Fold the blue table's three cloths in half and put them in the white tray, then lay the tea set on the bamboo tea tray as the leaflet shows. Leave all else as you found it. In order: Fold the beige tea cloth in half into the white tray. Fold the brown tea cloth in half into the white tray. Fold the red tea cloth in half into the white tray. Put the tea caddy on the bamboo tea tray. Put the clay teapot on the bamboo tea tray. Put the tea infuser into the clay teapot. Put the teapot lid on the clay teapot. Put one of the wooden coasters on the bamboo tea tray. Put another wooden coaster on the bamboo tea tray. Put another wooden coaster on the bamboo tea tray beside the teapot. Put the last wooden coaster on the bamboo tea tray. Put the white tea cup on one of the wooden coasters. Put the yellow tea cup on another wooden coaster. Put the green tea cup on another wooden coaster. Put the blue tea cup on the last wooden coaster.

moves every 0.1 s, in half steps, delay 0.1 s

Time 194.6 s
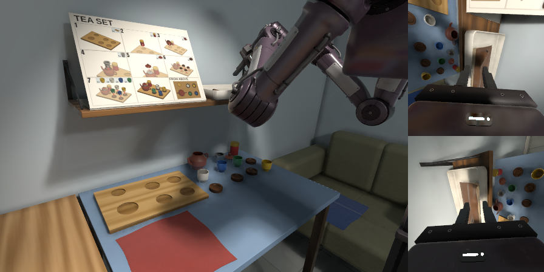C518 R573514512456569557542572445031e650532439 L535514483456569557458428555030e530520379

hold
hold
hold
B500503500
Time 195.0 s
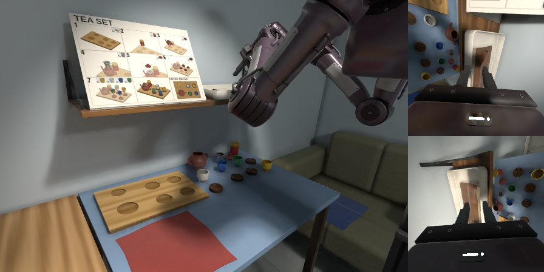C518 R573514513456569557542572445031e650532439 L535514483456570557458428555030e530520379

B500510500
B500521500
R494496493501500498500 B500532500
B500541501
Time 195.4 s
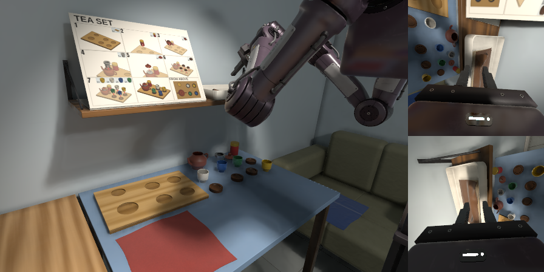C518 R570514510456569557542572445031e647532436 L531514480456569557458428555030e527521376

B500549501
B500554500
B500557500
B500558501
